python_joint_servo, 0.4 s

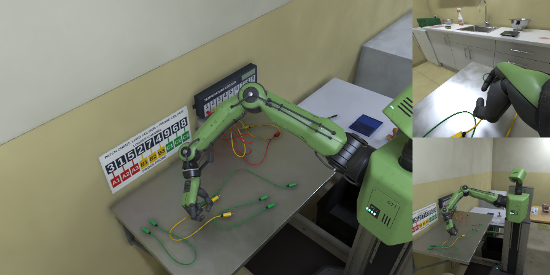R joints -38 113 83 52 120, 458 -385 64, -22 51 -83, 91 41 2, 9, tips 18 30 106, 18 64 108, 6 43 74, -10 40 66. Torso joints 639. Base. Camera 798 263 1030, -38 -66 -65, -83 55 -8
arm.servo_j([-0.667, 1.976, 1.456, 0.910, 2.092])
arm.gripper.move(0.009)
arm.move_thumb(0.018, 0.030, 0.106)
arm.move_index(0.018, 0.064, 0.108)
arm.move_middle(0.006, 0.043, 0.074)
arm.move_ring(-0.010, 0.040, 0.066)
torso.move(0.639)
base.move(0.000, 0.000, 0.000)

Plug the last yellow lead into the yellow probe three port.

arm.servo_j([-0.746, 2.111, 1.324, 1.166, 1.832])
arm.move_thumb(0.017, 0.030, 0.106)
arm.move_index(0.017, 0.065, 0.108)
arm.move_middle(0.006, 0.043, 0.073)
arm.move_ring(-0.010, 0.040, 0.065)
